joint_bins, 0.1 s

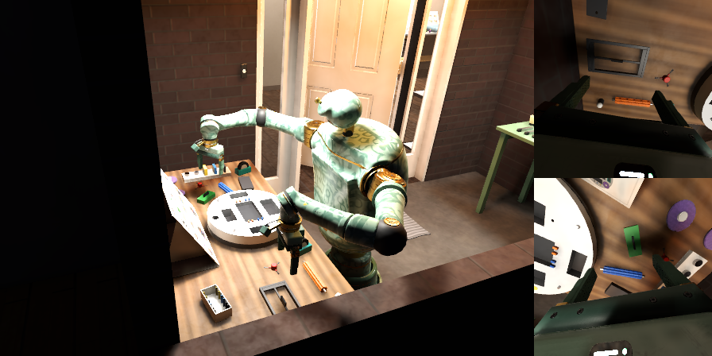R joints 97 70 -81 94 -130 116 -55, 501 -433 171, 1 0 -100, 65 -76 1, 98. L joints 114 58 -99 120 130 -107 91, 438 251 184, 1 0 -100, -10 -100 -1, 110. Torso joints 260. Base. Camera 888 1138 1022, -34 -81 -49, -93 37 3

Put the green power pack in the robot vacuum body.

120 125 128 120 130 117 128 135 128 128 128 128 128 128 128 255 128 128 128 128
